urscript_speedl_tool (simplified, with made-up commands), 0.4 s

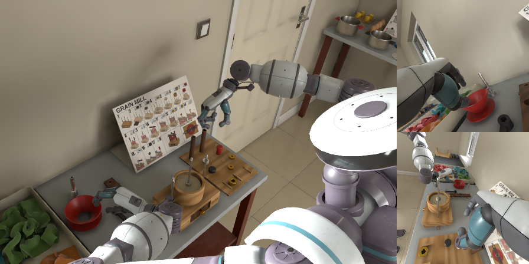R 169 989 1189, 9 95 -29, -95 0 -31, 22, tips 24 28 134, 25 87 136, 9 54 93. L -217 1115 861, -75 64 19, 62 77 -14, 32, tips 21 -32 154, 30 -84 155, 6 -85 154. Base. Camera 1992, 7 65 76, 99 -11 0

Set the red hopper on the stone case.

right: speedl(in_tool([0.000, 0.000, 0.000, 0.00, 0.00, 0.00]), a=5)
right: rq_move(207)
right: set_thumb([0.000, 0.000, 0.000])
right: set_index([0.000, 0.000, 0.000])
right: set_middle([0.000, 0.000, 0.000])
left: speedl(in_tool([-0.001, 0.052, 0.044, 0.00, 0.00, 0.00]), a=5)
left: rq_move(185)
left: set_thumb([0.000, 0.000, 0.000])
left: set_index([0.000, 0.000, 0.000])
left: set_middle([0.000, 0.000, 0.000])
set_base([0.000, 0.000, 0.000])
